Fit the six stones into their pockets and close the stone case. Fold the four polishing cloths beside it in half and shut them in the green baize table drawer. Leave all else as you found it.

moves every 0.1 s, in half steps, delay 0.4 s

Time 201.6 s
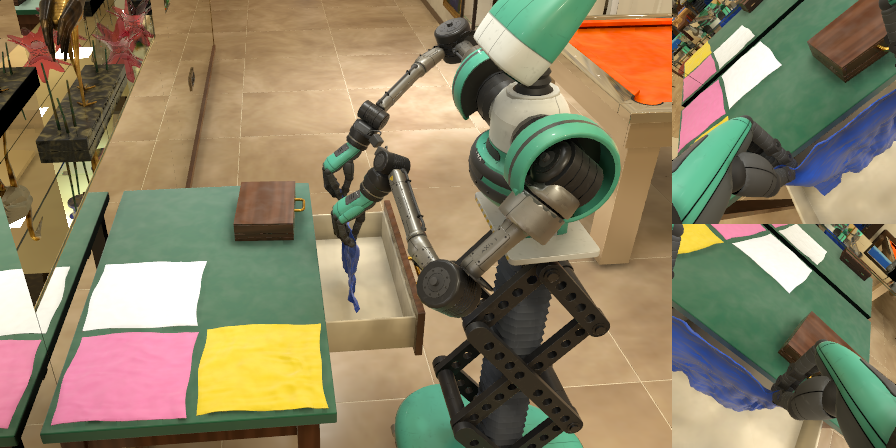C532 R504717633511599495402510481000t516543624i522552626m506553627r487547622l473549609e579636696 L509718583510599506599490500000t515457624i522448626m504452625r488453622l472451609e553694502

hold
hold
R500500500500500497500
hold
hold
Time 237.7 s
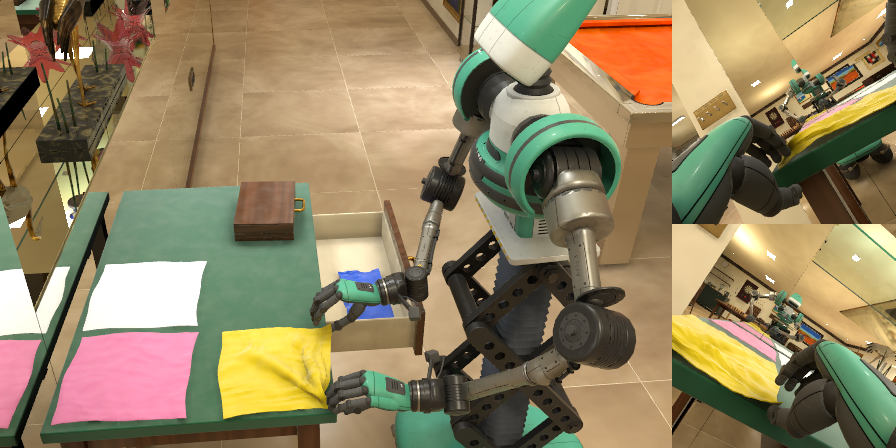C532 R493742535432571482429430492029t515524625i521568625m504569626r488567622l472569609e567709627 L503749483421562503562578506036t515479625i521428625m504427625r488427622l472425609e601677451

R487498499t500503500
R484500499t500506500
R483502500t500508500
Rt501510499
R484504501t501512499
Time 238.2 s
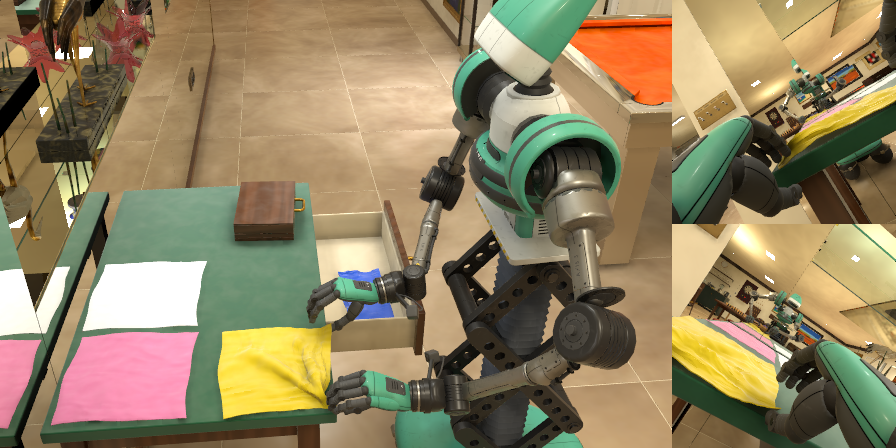C532 R492741535432571482429430492037t515518624i521570625m504570625r488571622l473572609e566709627 L503749483421562503562578506036t515479625i521428625m504427625r488427622l472425609e601677451

Rt501514499
Rt502516498
R487506501500500503500t502517498
R489506503t502519497e489496500
R492506503t502520497
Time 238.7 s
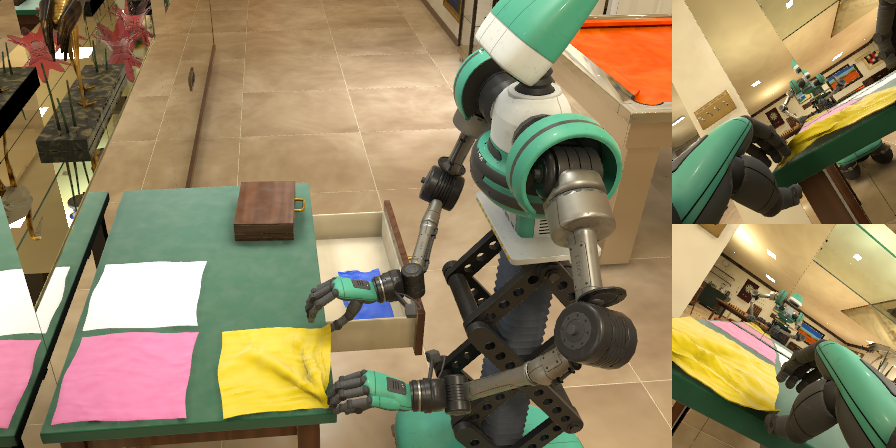C532 R491740535433572482428431492039t514516625i521570625m504570625r488571622l473572609e566708626 L503749483421562503562579506036t515479625i521428625m504427625r488427622l472425609e601677451

R492504503t503520497
R493504501t502520497
R496502501t502520496
R496502501t502519496
R496500501t502518496
R496498501
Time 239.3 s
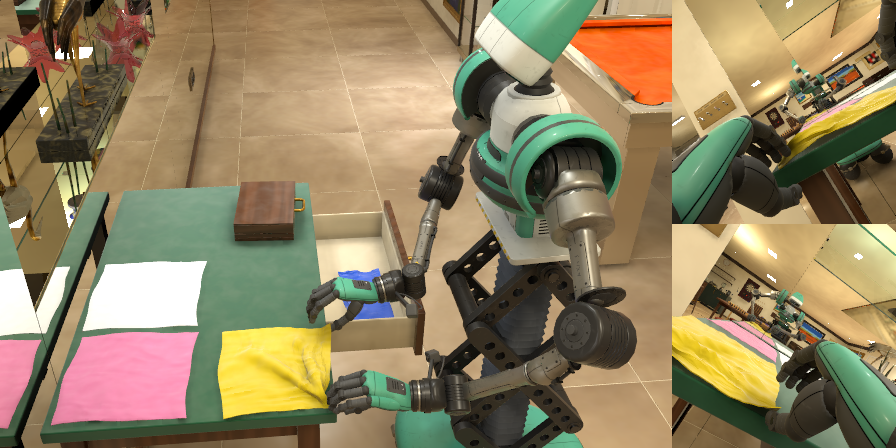C532 R492741535433572482428431491035t514520625i521570625m504570625r488571622l473572609e566708627 L503749483421562503562579506036t515479625i521428625m504427625r488427622l472425609e601677451

Rt502517496
R494496500
Rt502515496
R494498500
Rt499492502
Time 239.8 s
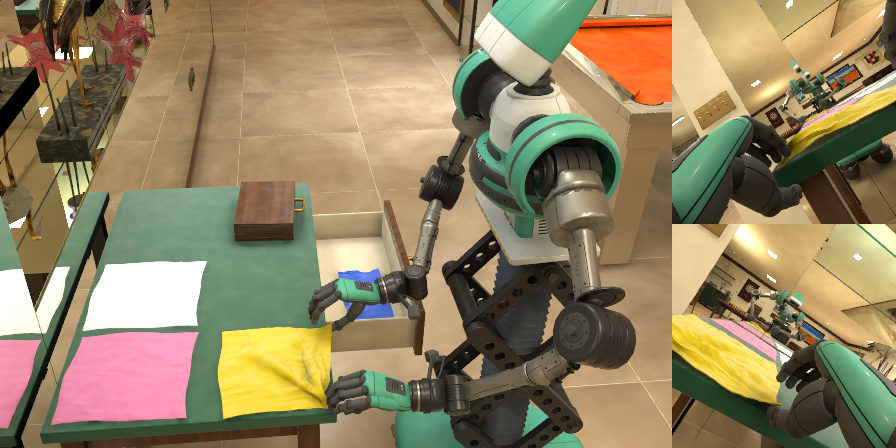C532 R493742535433572482428431491030t515525625i521570625m504570625r488571622l473572609e566708627 L503749483421562503562578506036t515479625i521428625m504427625r488427622l472425609e601677451

Rt498486503
Rt498487503
Rt499493501
hold
R500498500500500497500r500499500
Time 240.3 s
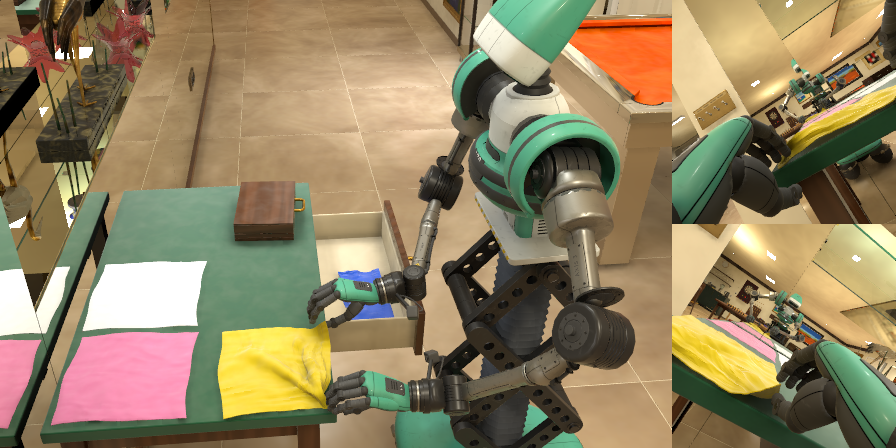C532 R492742535432571482429430492020t516534623i521570625m504570625r488571622l473572609e566708627 L502749483421562503562578506036t515479625i521428625m504427625r488427622l472425609e601677451

R496498499503500492500
R492498497503498486500r500497500l500498500
R490498496503498477500t501505499i500498500m500499500r500495500l500494500
R492500497504498473500t500503500i500497500m500497500r500497500l500497500
R492500497506498475500t501506499m500499499r500497500l500497500
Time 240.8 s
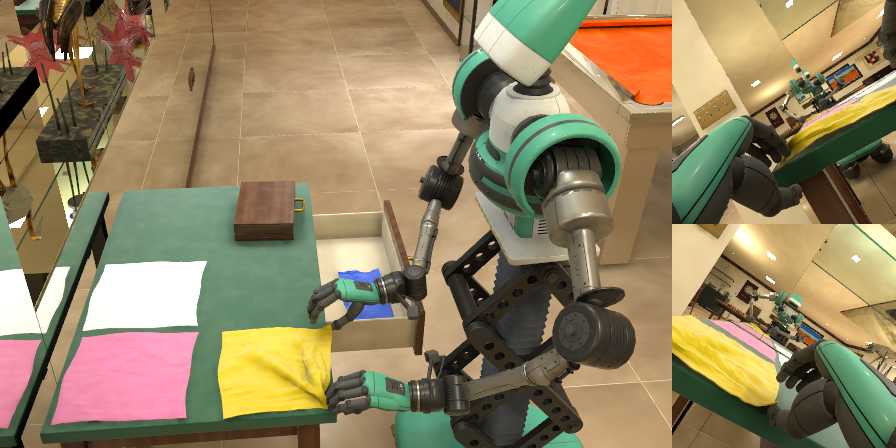C532 R493742535432571482429430492030t515525624i521570625m504570625r488570622l473572609e566708627 L503749483421562503562578506036t515479625i521428625m504427625r488427622l472425609e601677451

R493500499506498477500t501514496i500492498m500496499r500497500l500497500
R499500499503498483500t500500501i500497500m500497500
R503502500500498489500t499499502i500497501m500497501r500495500l500495500
R506504500500500494500t499497502i500499501m500497501
R507504501t500503500i500496500m500496500r500494500l500494500
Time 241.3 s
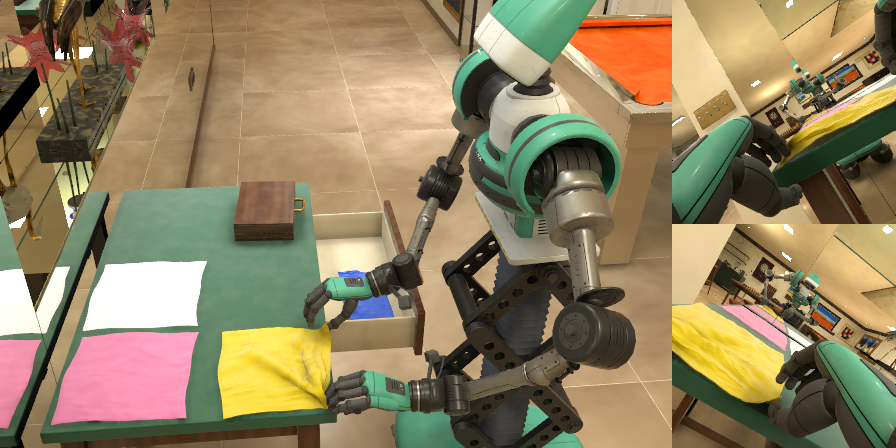C532 R491742535449584485416447488023t515530623i521567625m504568625r488565622l473568609e564708626 L503749483421562503562578506036t515479625i521428625m504427625r488427622l472425609e601677451

R507502501t500505500i500494500m500495500
R507502501m500495500r500494500l500494500
R506502500t500504500i500495500m500495500r500494500l500494500
Rt500504500i500494500m500495500r500494500l500494500
Rt500505500i500494500m500495500r500494500l500494500
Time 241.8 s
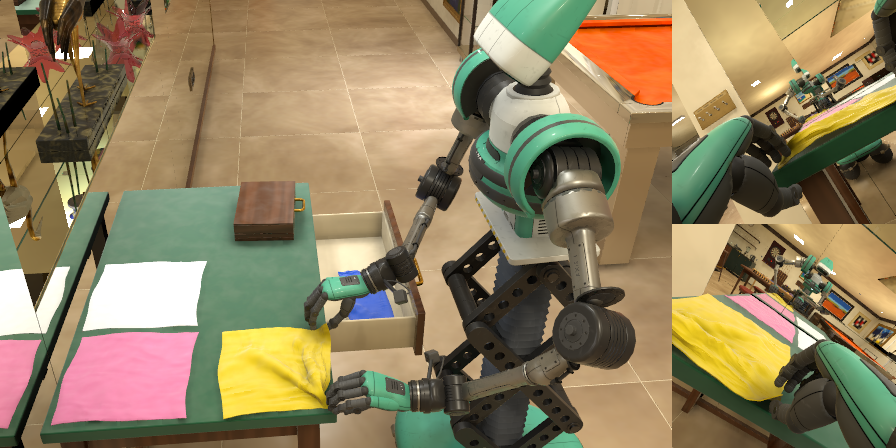C532 R492743535455588485413453487015t515532624i521562625m504563625r488559622l472561609e565708626 L503749483421562503562578506036t515479625i521428625m504427625r488427622l472425609e601677451

R501500501t500504500i500494499m500495500r500495499l500495500
Rt500505500i500493498m500495500
Rt500507500m500495500
R500500500m500495499
Rt501512496i499493498m500498499
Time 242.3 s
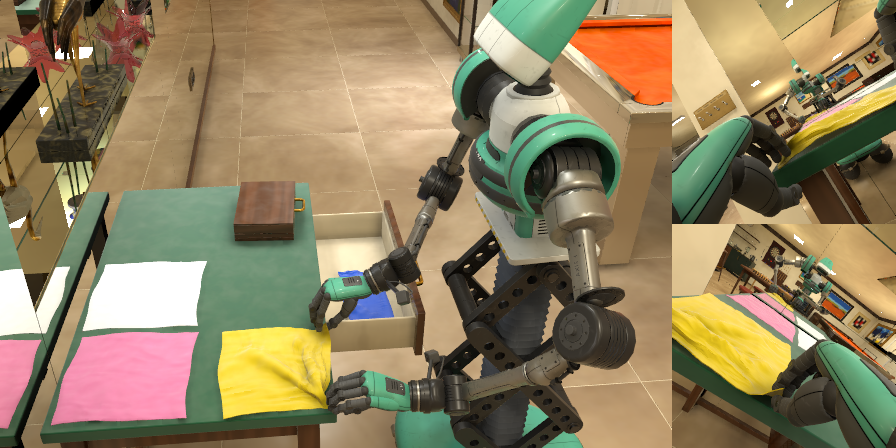C532 R493743535455588485413453487000t515539625i521553626m504555625r488550622l472552610e565708626 L503749483421562503562578506036t515479625i521428625m504427625r488427622l472425609e601677451

Rt503528489i497484494m500493497
Rt505540480i496477489m501489494 L500498500
Rt507540479i498476488 L501490501
R501498501500500503500 L501482501
L504478501
